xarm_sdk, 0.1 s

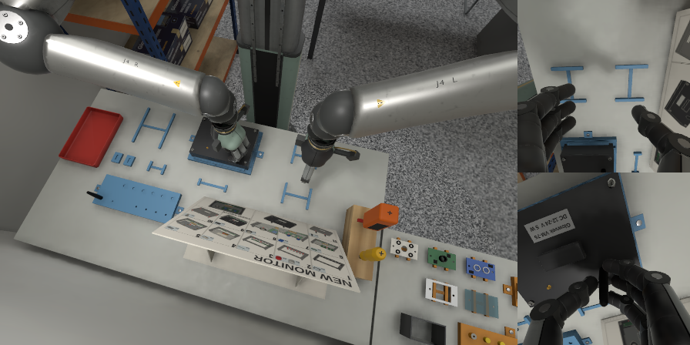R 325 -8 85, 0 0 -100, 25 97 0, 15, tips 0 -16 145, 23 8 145, 0 17 146, -23 8 145. L 330 226 130, -1 0 -100, 99 -11 -1, 69, tips 0 44 145, 23 -43 147, 0 -43 147, -23 -43 147. Base. Camera 621 170 789, -33 -11 -94, -26 96 -2
right.set_servo_cartesian([324.6, -8.4, 84.7, 179.8, 0.0, 165.2])
right.set_gripper_position(103)
right.move_thumb(0.0, -16.2, 144.7)
right.move_index(23.0, 8.0, 144.9)
right.move_middle(0.0, 16.8, 146.5)
right.move_ring(-23.0, 7.8, 145.1)
left.set_servo_cartesian([330.2, 225.7, 129.5, -179.5, -0.1, 83.9])
left.set_gripper_position(464)
left.move_thumb(0.0, 44.0, 145.1)
left.move_index(23.0, -42.5, 146.9)
left.move_middle(0.0, -42.5, 146.9)
left.move_ring(-23.0, -42.5, 146.9)
base.move(0.0, 0.0, 0.0)

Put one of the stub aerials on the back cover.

right.set_servo_cartesian([323.7, -8.5, 85.0, 179.9, -0.1, 192.2])
right.set_gripper_position(125)
right.move_thumb(0.0, -18.8, 145.3)
right.move_index(23.0, 14.7, 145.6)
right.move_middle(0.0, 17.7, 146.5)
right.move_ring(-23.0, 14.5, 145.8)
left.set_servo_cartesian([329.9, 225.9, 129.5, -179.5, -0.2, 83.9])
left.set_gripper_position(466)
left.move_thumb(0.0, 44.5, 145.1)
base.move(0.0, -0.1, 0.0)
